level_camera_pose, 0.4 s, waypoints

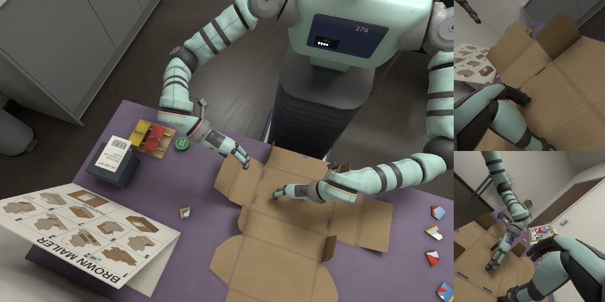R -15 657 267, 29 94 -19, 79 -35 -50, 59, tips 14 4 104, 18 75 105, 3 76 105. L 154 836 210, -2 100 0, 99 2 -10, 76, tips 13 5 105, 18 -84 105, 3 -84 106. Base. Camera 850, -5 91 41, 100 6 0
R496664317529594481579465450059t500500500i500500500m500500500 L538709303498600500599502490076t500500500i500500500m500500500 B500500500

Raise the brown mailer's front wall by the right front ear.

R496664317529594481579465450060t499499500 L539711302499600500600501490076t502499501m499498500
